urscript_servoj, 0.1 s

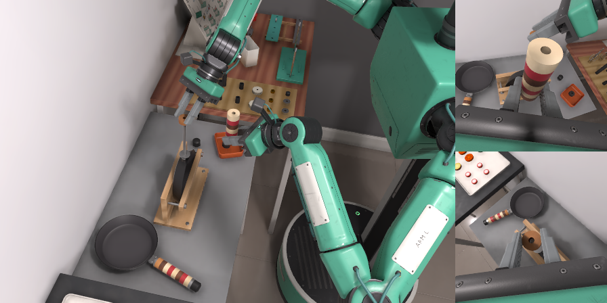R joints 111 23 -116 96 -98 37 41, 689 16 365, 48 43 -76, 67 -75 0, 29. L joints 54 45 -48 130 -133 70 -145, 568 106 385, 66 -49 -57, -60 -80 1, 27. Torso joints 668. Base. Camera 660 837 1145, -8 -66 -74, -100 5 6
servoj([1.9386, 0.4012, -2.0172, 1.6812, -1.7121, 0.6462, 0.7073]) # right
rq_move(189) # right
servoj([0.9406, 0.7863, -0.8444, 2.2775, -2.3137, 1.2248, -2.5289]) # left
rq_move(192) # left
set_torso([0.668])
set_base([0.000, 0.000, 0.0000])

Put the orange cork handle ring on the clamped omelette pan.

servoj([1.9169, 0.3986, -2.0267, 1.6818, -1.7477, 0.6331, 0.7293]) # right
rq_move(255) # right
rq_move(214) # left
set_base([0.000, 0.000, 0.0005])
